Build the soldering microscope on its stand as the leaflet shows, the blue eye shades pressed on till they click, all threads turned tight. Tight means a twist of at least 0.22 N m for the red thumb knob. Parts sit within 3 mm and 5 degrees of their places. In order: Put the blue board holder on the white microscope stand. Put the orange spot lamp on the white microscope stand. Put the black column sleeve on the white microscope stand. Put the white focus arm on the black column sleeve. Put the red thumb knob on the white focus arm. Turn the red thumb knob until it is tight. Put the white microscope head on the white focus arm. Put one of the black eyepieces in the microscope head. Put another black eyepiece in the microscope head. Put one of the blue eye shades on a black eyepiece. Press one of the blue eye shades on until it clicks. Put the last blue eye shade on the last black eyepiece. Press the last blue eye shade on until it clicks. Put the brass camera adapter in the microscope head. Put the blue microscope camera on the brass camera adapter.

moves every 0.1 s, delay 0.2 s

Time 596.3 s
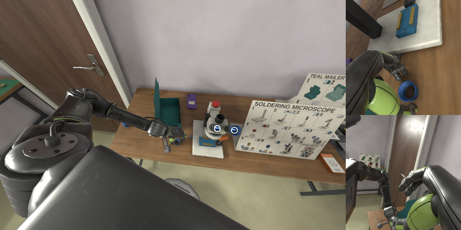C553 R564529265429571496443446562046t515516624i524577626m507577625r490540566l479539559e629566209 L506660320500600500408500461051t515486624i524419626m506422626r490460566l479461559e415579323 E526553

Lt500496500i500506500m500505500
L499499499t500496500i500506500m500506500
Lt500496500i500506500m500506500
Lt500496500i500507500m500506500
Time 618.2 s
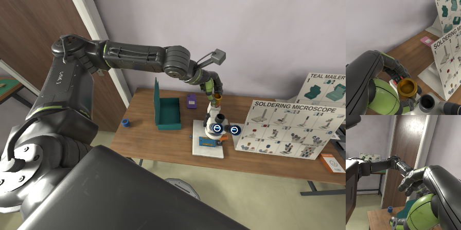C553 R564528265429571497443446562046t515516624i524577626m507577625r490540566l479539559e629566209 L544580329547583470446500416029t516477625i524434625m506433626r489458556l478458551e430543335 E526553

L507515491
L501510497
hold
Lt501482495
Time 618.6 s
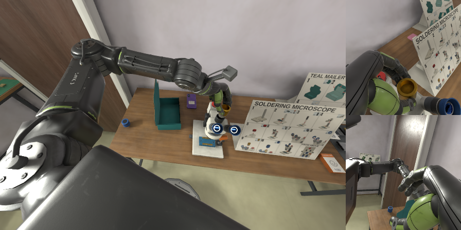C553 R564528264429571496443446562046t515516624i524577626m507577625r490540566l479539559e629566209 L550586322545583467440500420029t516477625i524434626m506433626r489458556l478458551e439546337 E526553

hold
hold
hold
L498499500
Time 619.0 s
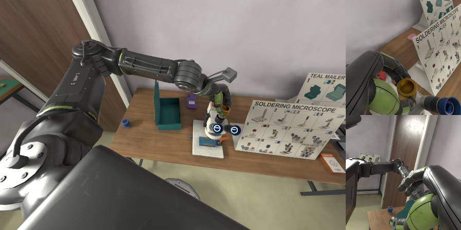C553 R564528264429571496443446562046t515516624i524577626m507577625r490540566l479539559e629566209 L550587322545583467440500420029t515477624i524433626m506433626r489458556l478458551e439547337 E526553

L497500500
Le498497500
hold
hold
hold
